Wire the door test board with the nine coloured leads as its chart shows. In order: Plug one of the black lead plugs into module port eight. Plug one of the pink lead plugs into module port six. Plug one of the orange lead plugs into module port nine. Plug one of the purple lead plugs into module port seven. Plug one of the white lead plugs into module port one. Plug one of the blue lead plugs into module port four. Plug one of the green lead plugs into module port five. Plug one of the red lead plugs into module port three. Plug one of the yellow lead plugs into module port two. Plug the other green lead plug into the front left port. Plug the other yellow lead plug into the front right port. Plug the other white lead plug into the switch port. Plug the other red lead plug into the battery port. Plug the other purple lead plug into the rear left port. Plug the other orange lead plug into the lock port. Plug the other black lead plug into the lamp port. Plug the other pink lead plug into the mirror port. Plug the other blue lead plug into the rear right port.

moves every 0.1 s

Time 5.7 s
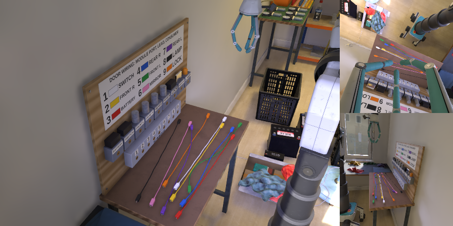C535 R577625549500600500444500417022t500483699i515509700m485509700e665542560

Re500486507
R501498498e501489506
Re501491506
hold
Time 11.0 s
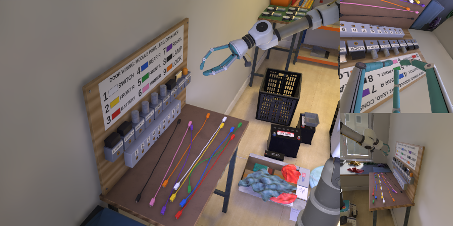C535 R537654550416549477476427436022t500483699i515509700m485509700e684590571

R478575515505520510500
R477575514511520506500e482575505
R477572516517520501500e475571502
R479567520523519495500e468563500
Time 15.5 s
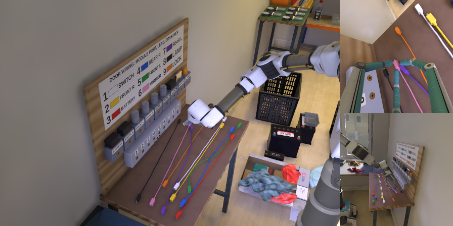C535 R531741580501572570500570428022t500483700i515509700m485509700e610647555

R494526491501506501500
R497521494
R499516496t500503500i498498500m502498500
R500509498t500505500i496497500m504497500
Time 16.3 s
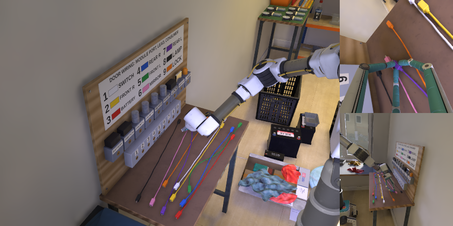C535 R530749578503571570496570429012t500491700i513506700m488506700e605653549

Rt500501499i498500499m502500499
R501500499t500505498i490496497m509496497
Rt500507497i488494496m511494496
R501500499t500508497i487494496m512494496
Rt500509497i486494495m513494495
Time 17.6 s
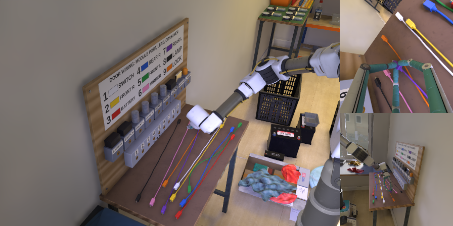C535 R539746577512572569487569429007t500495698i511505700m489504699e609652552

R541506493500518499500
R529511496500513499500t500504498i490495496m510496496
R516511497t500502500i496498499m503499499
R507505498t500499500i501500500m499500500
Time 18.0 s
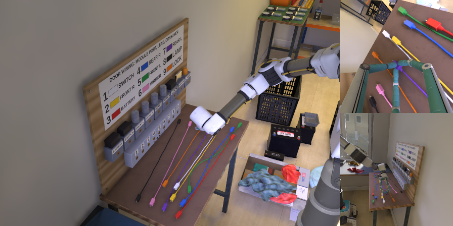C535 R552748575525572565474569433008t500494698i511505700m489505699e612654552

Rt500499500i501501500m499500500
Rt500498500i501501500m499501500
R501499499t500497500i502501500m499501500
Rt500492501i504503500m496503500
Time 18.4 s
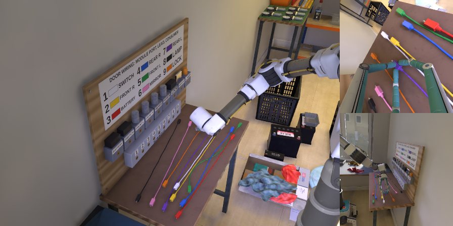C535 R553749575526572565474569433011t500492698i513506700m487506700e612654552

Rt500490501m496504500
Rm498503500
Ri501502500
hold
R500498499i500502500m500502500
R500497499i500502500
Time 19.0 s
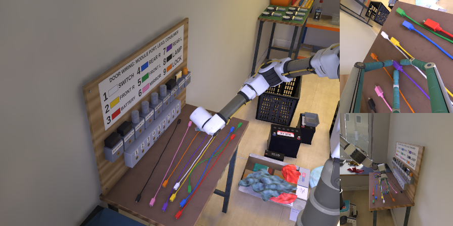C535 R553749575526572565474570433024t500482699i516508700m484508699e612654552

Ri500503500
hold
R501498499i500501500
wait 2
R500488498t500501500i497497499m503498499
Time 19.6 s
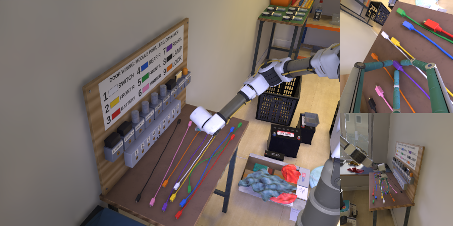C535 R553748575526572565474569433025t500482699i516510700m484510699e612654552

R499477499t500506498i492494497m509494497
R490462502t500501500i497498499m503498499
R481454507501499500500t500498501i503501501m497501501
R469451513i505503502e482478503
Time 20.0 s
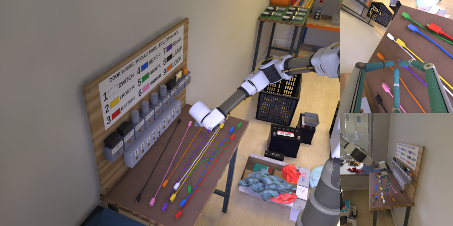C535 R551742575525572565474569433015t500485698i511507698m489506698e612651554

R461454517502499499500e475478497
R456462519502499499500e469481491
R457472518502499499500
R469488513
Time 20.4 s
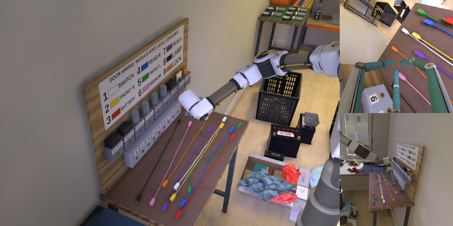C535 R538728582525571566475571434023t500482699i515509699m485509699e604645553

R482501507
R494507502
hold
R500502499
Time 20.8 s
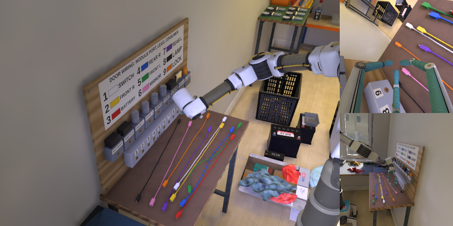C535 R533728584525570567476571434023t500482699i515509699m485509699e600645550

hold
hold
hold
R497509501500499500500
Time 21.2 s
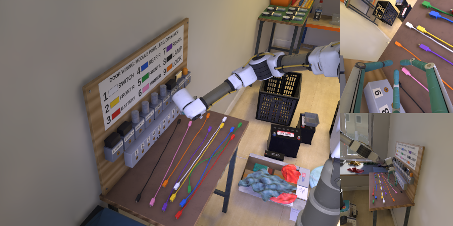C535 R533729584525570567476571434023t500482699i515509699m485509699e600645550

R493521503500498501500
R489533504499497501500
R488539505499497501500
R489538505
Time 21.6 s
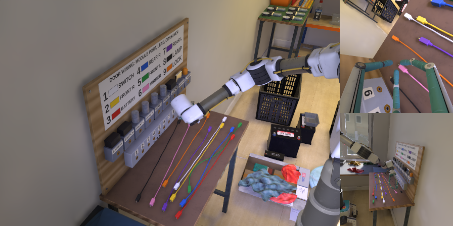C535 R530737585523571567477571433023t500482699i515509699m485509699e597649545

R492534504499498501500
R494527502
R497519500t500503500i498499500m502499500
R498512500t500505500i496498500m504498500
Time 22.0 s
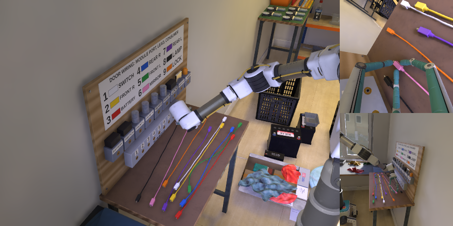C535 R528748586522571566477570432020t500484699i514508699m486508699e594654538

R500507499t500505500
Rt500505500i496498500m504498500
R501501499t500505500i499500500m500501500
Rt500505500i500501500m500501500
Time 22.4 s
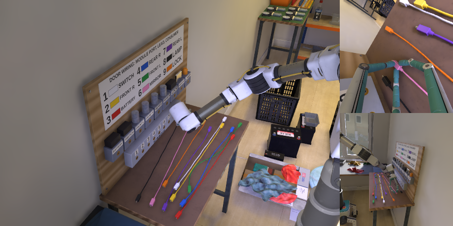C535 R527749587522571567477570432013t500490700i513506700m488507699e593655537

Rt500502499i496499499m504498499
Rt500506497i489495496m511494496
hold
Rt500507497i489495496
Rt500508497i487495496m512495496
R501498499t500509497i486494495m513495495
R504493501500501500500t500509497i485493495m515494495
R509489506500502500500t500510497i483493494m516493494
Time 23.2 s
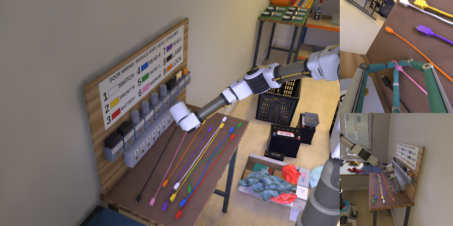C535 R528749587522571566477570432008t500493698i511505699m489505699e594655537

R518488514500503500500t500510497i482492493m518492493
R526491522500505500500i481492492m519492492
R531495526500506500500e517494521
R532499526500506500500
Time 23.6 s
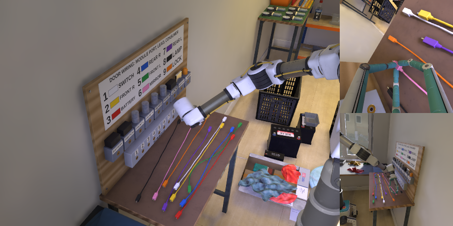C535 R534747592525572565475570433007t500494698i511505699m489505699e598653543

R525503521500505500500i480492492
R518507514t500506498i485494495m515494495
R510506506501502500500t500502499i495498498m505498498
Rt500499500i501500500m499500500
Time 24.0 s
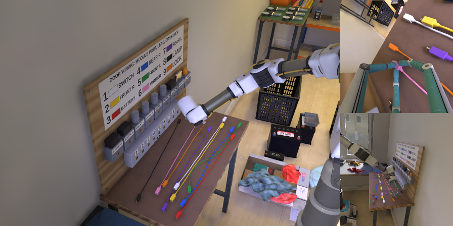C535 R541749598527572564472570434008t500494698i511505699m489505699e602653546

R502499500t500499500i501500500m499501500
Rt500498500i501501500m499501500
Rt500497500i502501500m499501500
Rt500492501i504503500m496503500
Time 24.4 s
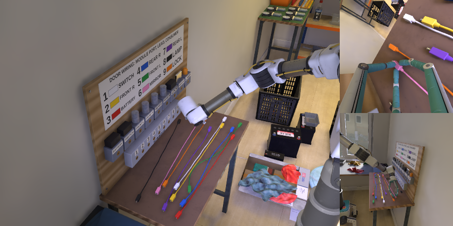C535 R541749598528571565471570435013t500491698i513506700m487507699e602653546

Rt500492501
Rt500494501i502502500m498502500
Rt500497501
Ri500501500
Rt500499500
R501497498t500499500
Ri500502500
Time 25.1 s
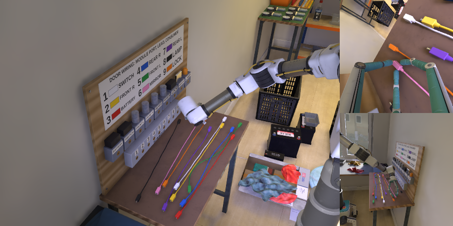C535 R541749598528571565471570435024t500482699i516509699m484509699e602653546

hold
R501497499i500501500
hold
Ri500499500
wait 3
R500486498500499500500t500503499i497498499m503498499
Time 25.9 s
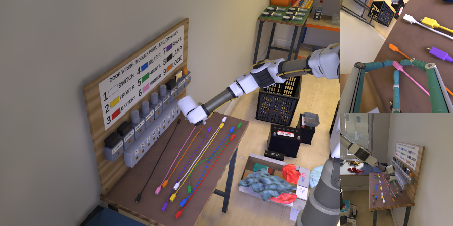C535 R541748598528571565471570435024t500481699i516509699m484509699e602653546

R498473495500497500500t500507498i491495497m509495497
R488461483500492500500t500500501i500500501m500500501
R476458469500486500500t500497501i503502501
R465464455500482500500m495503502
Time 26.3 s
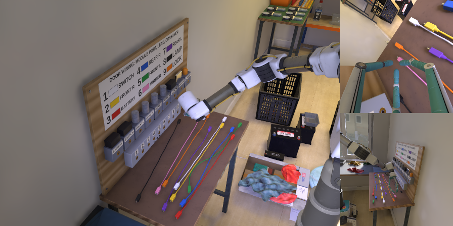C535 R536738593521571567477570432021t500482700i515508699m485508700e604649551

R457471447501479500500t500499500e485489496
R454478444501478499500
R452482443501478499500
R453487444500478499500
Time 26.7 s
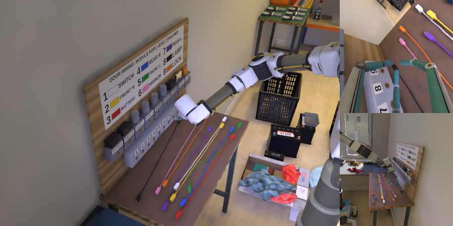C535 R521731577506571570494571430023t500482700i516509699m484509700e600646549

R457493448500478500500
R468502461500483500500
R481511475500488500500
R492513488
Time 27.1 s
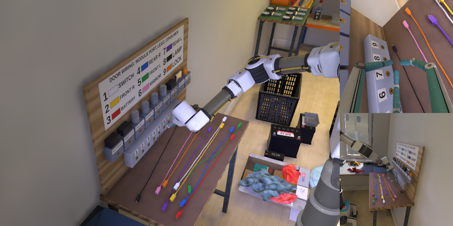C535 R510732565494571570507571430023t500482700i516509699m484509700e595646544

hold
R500502499500499501500
hold
hold
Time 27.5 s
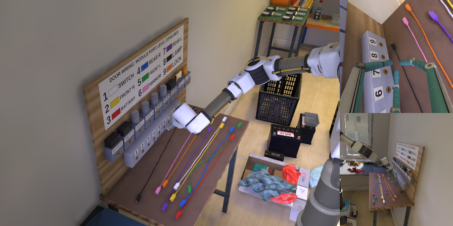C535 R510734565492571570508571430023t500482700i516509699m484509700e594647543

hold
R495506496
R489514494
R484523492
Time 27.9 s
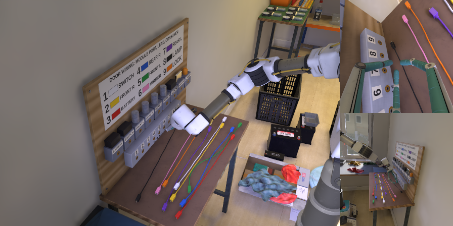C535 R508736564492571570508571430023t500482700i516509699m484509700e593648542

R483528492
R487529494
R491526496
R495521499
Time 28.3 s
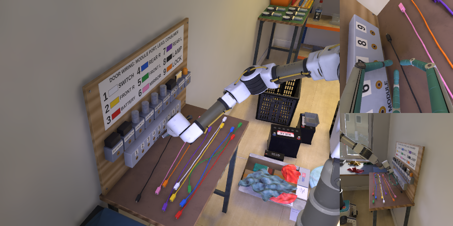C535 R503746563493571570508571430023t500482700i516509699m484509700e589653533

R497516499t500503500i498499500m503498500
R498510499t500505500i496498500m505497500
R499505499t500505500m505497500
R500502499t500505500i496498500m505497500
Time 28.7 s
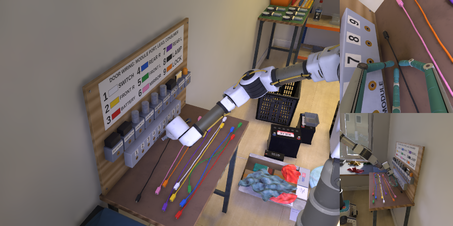C535 R503749563492571570508571430013t500487700i512507699m489506700e588655529

R501501499t500505500i496498500m505497500
R501501499t500505500m505497500
R501501499t500505500i496498501m505497500
Rt500505500m505498500
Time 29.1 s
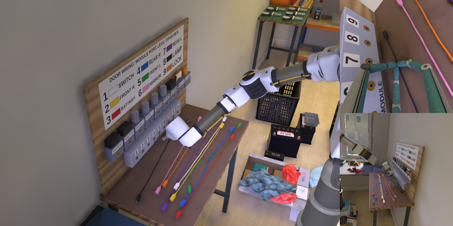C535 R503750563492571570508571430001t500493700i508503699m495503700e588656529

Rt500505500i496499501m505497500
Rt500506500i495498500m506497500
Rt500507499i494498499m506497499
Rt500508499i493497499
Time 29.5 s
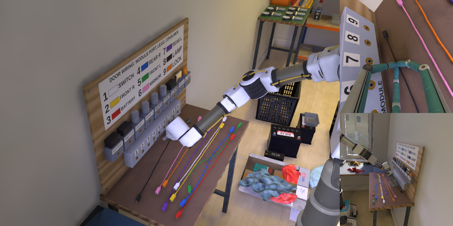C535 R502750563492571570508571430000t500494701i507502701m495502701e588656529

Rt500507498i492497499
Ri495499498
Rt500511495i490495495m512494495
Rt500515494i485492493m517491492
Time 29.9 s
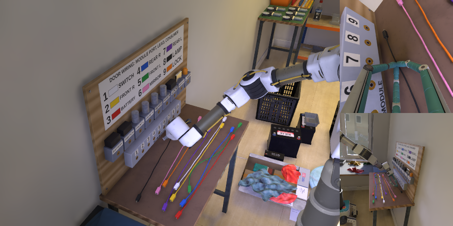C535 R502750563492571570508571430000t500495701i506502701m496502701e588656529

Rt500517493i482490492m520489491
R505500497
R511500491e504499507
R518500485e508499511
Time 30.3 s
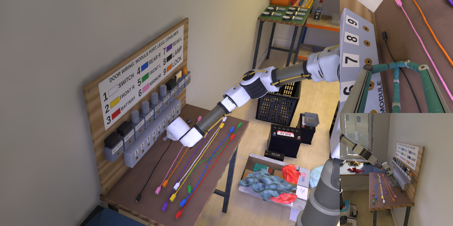C535 R504750562492571570508571430000t500496701i505502701m496502701e588656530

R523500480e510500513
R526500478
R527500477
R526500477
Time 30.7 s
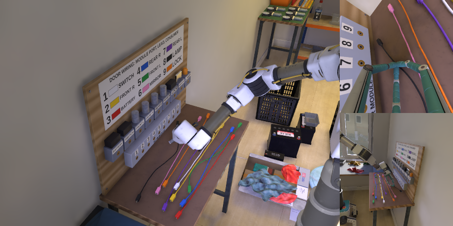C535 R511750555492571570507571430000t500496701i505502701m496502701e592656534

R524500479
R519500483t500514494i485492493m517491492
R512499489t500503496i495498496m505497495
R507498494t500491498i506505498m493504498
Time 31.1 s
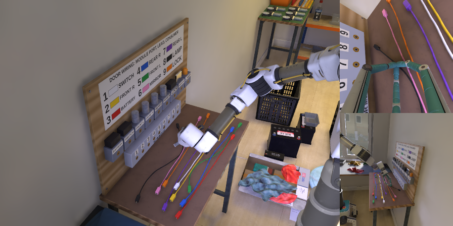C535 R516750551492571570508571430000t500494699i505502699m495502700e595657536

R503497497t500487499i510507499m489507499
R502496499i511508501m488507501
R501496499
Ri506504501m494504500
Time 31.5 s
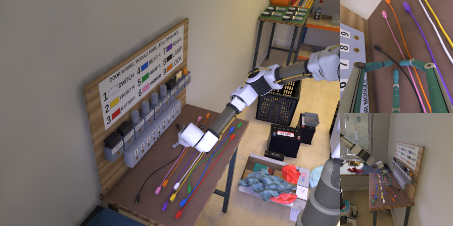C535 R517749551492571570508571430022t500482699i515508699m485508699e595657537

Rm496504500
Ri504503501
Rm498503501
hold
Rm499502501
Ri502503501m500502501
R501492499i501502502
